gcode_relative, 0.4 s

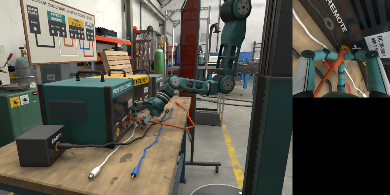R 506 201 51, 80 -1 -61, 30 -87 40, 18, tips 0 -19 135, 13 8 136, -16 9 135. Base. Camera 233 1003 344, 26 -94 -22, -96 -27 -1

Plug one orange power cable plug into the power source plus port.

G91 G1 X2.0 Y0.2 Z2.1 A0.0 B-8.9 C0.0 S1.0
M100 (thumb) 0.0 1.1 -0.6
M100 (index) -6.1 -1.6 -5.1
M100 (middle) 0.9 -0.9 -1.2
